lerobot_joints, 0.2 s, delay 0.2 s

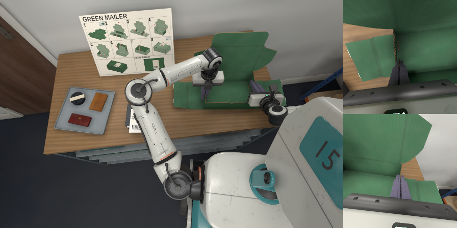R joints 109 30 -115 128 -147 76 -72, 534 -77 53, 84 10 -53, 11 -99 0, 2. L joints 111 34 -107 94 -68 87 -117, 456 157 26, -11 -1 -99, 12 -99 0, 2. Torso joints 193. Base. Camera 46 234 819, 35 9 -93, 11 -99 -5
{"right_j1.pos": 109.1, "right_j2.pos": 30.1, "right_j3.pos": -115.3, "right_j4.pos": 128.1, "right_j5.pos": -146.7, "right_j6.pos": 76.1, "right_j7.pos": -72.2, "right_grip.pos": 2, "left_j1.pos": 111.0, "left_j2.pos": 33.9, "left_j3.pos": -107.3, "left_j4.pos": 93.7, "left_j5.pos": -67.5, "left_j6.pos": 86.8, "left_j7.pos": -117.4, "left_grip.pos": 2, "t1.pos": 193.3, "forward.pos": 0.0, "left.pos": 0.0, "turn_left.pos": 0.0}

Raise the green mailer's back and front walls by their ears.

{"right_j1.pos": 111.1, "right_j2.pos": 30.1, "right_j3.pos": -113.4, "right_j4.pos": 124.0, "right_j5.pos": -132.7, "right_j6.pos": 70.8, "right_j7.pos": -80.3, "right_grip.pos": 0, "left_j1.pos": 110.7, "left_j2.pos": 33.9, "left_j3.pos": -107.8, "left_j4.pos": 94.4, "left_j5.pos": -68.6, "left_j6.pos": 85.7, "left_j7.pos": -116.3, "left_grip.pos": 0, "t1.pos": 192.4, "forward.pos": 0.0, "left.pos": 0.0, "turn_left.pos": 0.0}
